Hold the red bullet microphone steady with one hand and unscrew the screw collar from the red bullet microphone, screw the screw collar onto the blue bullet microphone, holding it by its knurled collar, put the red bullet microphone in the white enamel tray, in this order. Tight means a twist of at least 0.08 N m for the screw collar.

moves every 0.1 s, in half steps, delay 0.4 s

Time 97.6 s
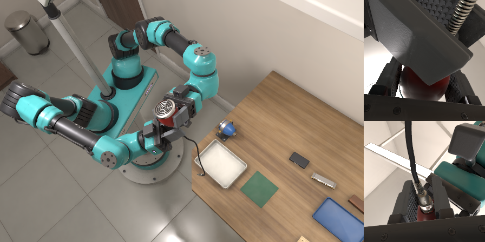C561 R470699352594468515488512599024 L460684349446467423584479450060

R493504505487430506500
R493502505490448503500
R499502504496468501476
R499498504500484498500
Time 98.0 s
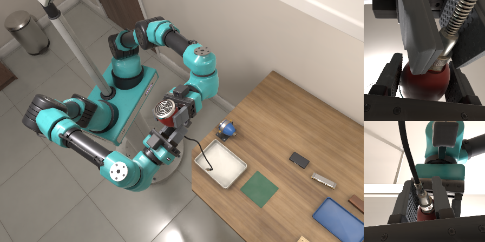C561 R469699354565481574429520568024 L460684349446467423584479450060

R500500502
hold
R500500500500502500500
R502498500504516497500
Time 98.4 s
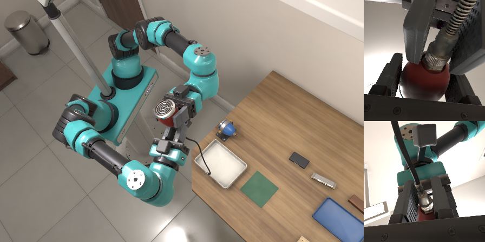C561 R468700355533489594408520534019 L460684349446467423584479450060

R504496499507534495500
R506496497511554494500
R507496495513568494500
R505496493513574494500
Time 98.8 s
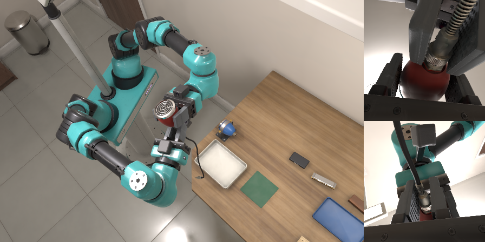C561 R468700355531489595408521532018 L460684349446467423584479450060

R505496493515576494500
R505496491515576494500
R503496492515576494500
R501498490514568496500
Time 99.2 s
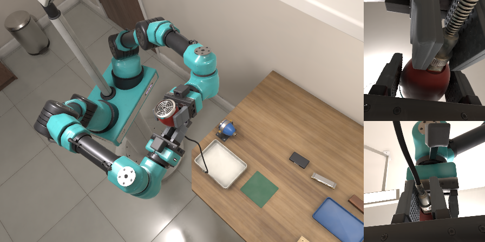C561 R469700354562480576427521565018 L461684349445466423584479449060

R501498492512556496500
R501498494509552495500
R499498494509548495500
R497498494510544497500
